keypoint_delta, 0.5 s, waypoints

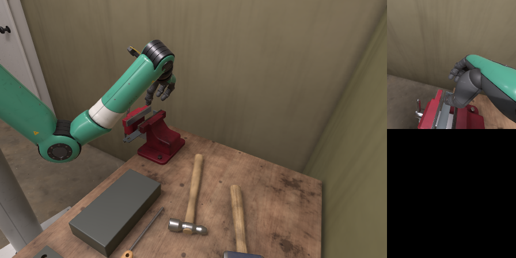R -116 385 777, -35 92 20, 52 1 86, 53, tips 22 21 153, 34 93 155, 9 95 155. Camera 1454, 5 55 83, 100 -8 0

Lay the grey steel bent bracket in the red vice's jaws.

R456422463529516521534487533t500496500i500505500m500503500
